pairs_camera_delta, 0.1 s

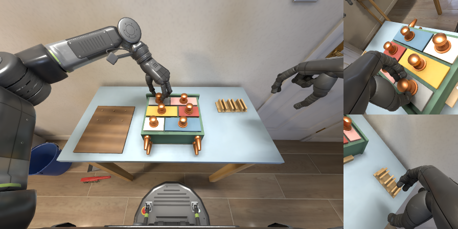R 343 -54 339, 0 60 80, -33 -75 57, 55, tips 15 12 125, 24 81 125, 6 82 125, -10 40 66, -22 39 59. L -54 -83 479, -1 61 79, -88 -38 28, 28, tips 16 -25 124, 24 -68 126, 6 -68 125, -10 -43 56, -22 -42 51. Base. Head 0 46. Camera 469, 0 -60 -80

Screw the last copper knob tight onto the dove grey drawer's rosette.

R: position x=+1 y=+0 z=+1 rotation rx=+0.0 ry=+0.0 rz=+0.1 grip=+1 thumb thumb_x=+0 thumb_y=-1 thumb_z=+0 index index_x=+0 index_y=+0 index_z=+0 middle middle_x=+0 middle_y=+0 middle_z=+0 ring ring_x=+0 ring_y=+0 ring_z=+0 little little_x=+0 little_y=+1 little_z=+0 | L: position x=+0 y=+0 z=+0 rotation rx=+0.3 ry=-17.2 rz=-22.7 grip=+1 thumb thumb_x=-1 thumb_y=+1 thumb_z=+0 index index_x=+0 index_y=-1 index_z=+0 middle middle_x=+0 middle_y=+0 middle_z=+0 ring ring_x=+0 ring_y=+0 ring_z=+3 little little_x=+0 little_y=+2 little_z=+5 | base forward=+0 left=+0 turn_left=+0.0
